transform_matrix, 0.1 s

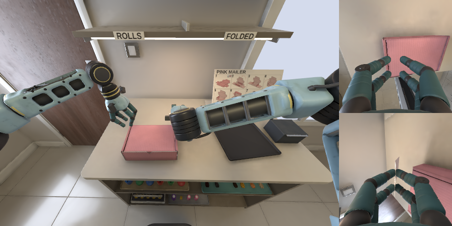R 508 -36 187, 80 1 -59, -59 -1 -80, 0, tips 18 -5 131, 19 6 131, -19 4 130, -19 -8 130. L 491 185 164, -1 -17 -99, -3 -98 17, 17, tips 19 17 131, 19 -17 131, -19 -17 131, -19 17 131. Base. Head 0 41. Camera 138 1 523, 75 0 -66, 0 -100 0
right matrix: 0.014 -0.595 0.804 0.508 -1.000 -0.013 0.007 -0.036 0.006 -0.804 -0.595 0.187; gripper: 0.000; thumb: 0.018 -0.005 0.131; index: 0.019 0.006 0.131; middle: -0.019 0.004 0.130; ring: -0.019 -0.008 0.130
left matrix: 1.000 -0.027 -0.007 0.491 -0.028 -0.985 -0.172 0.185 -0.002 0.172 -0.985 0.164; gripper: 0.017; thumb: 0.019 0.017 0.131; index: 0.019 -0.017 0.131; middle: -0.019 -0.017 0.131; ring: -0.019 0.017 0.131
base: 0.000 0.000 0.000
head: 0.000 0.720

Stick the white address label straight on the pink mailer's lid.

right matrix: 0.022 -0.581 0.813 0.469 -1.000 -0.012 0.019 0.035 -0.002 -0.814 -0.582 0.177; thumb: 0.019 0.006 0.126; index: 0.019 -0.009 0.123; middle: -0.019 -0.009 0.124; ring: -0.019 0.005 0.123
left matrix: 1.000 -0.027 -0.006 0.491 -0.028 -0.985 -0.173 0.186 -0.002 0.173 -0.985 0.164; thumb: 0.019 0.018 0.131; index: 0.019 -0.017 0.132
head: 0.003 0.721
